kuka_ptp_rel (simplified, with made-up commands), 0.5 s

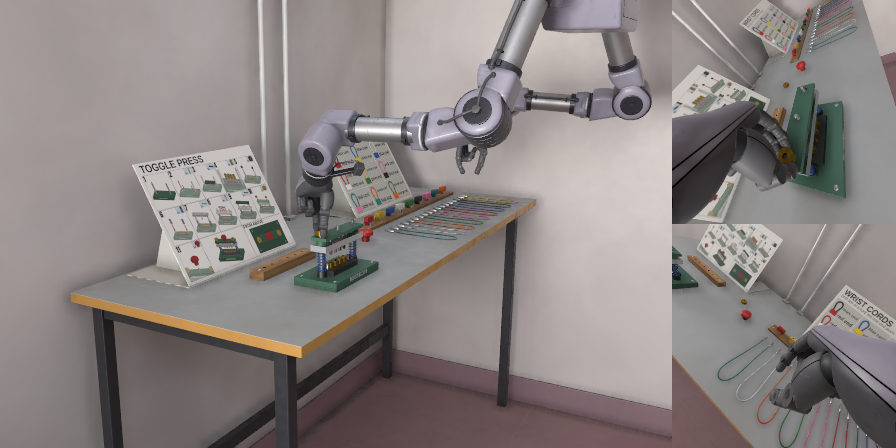R joints -23 22 119 31 -58 -5, 352 -299 182, -4 13 -99, 96 26 0, 13, tips 15 27 125, 22 67 126, 5 43 74, -11 40 66, -27 38 59. L joints 7 22 83 53 -70 -62, 462 345 127, 0 2 -100, -60 80 1, 19, tips 15 -29 124, 22 -64 124, 5 -63 125, -12 -43 56, -28 -40 51. Torso joints 674. Base. Camera -314 1648 496, 48 -85 -23, -87 -49 0

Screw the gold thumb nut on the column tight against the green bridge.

R: PTP_REL {A1 -0.11, A2 0.02, A3 0.05, A4 -0.01, A5 0.04, A6 0.02}
L: PTP_REL {A1 24.01, A2 -7.27, A3 -33.87, A4 -13.76, A5 -29.84, A6 -60.05}
L: GRIP(4.5)
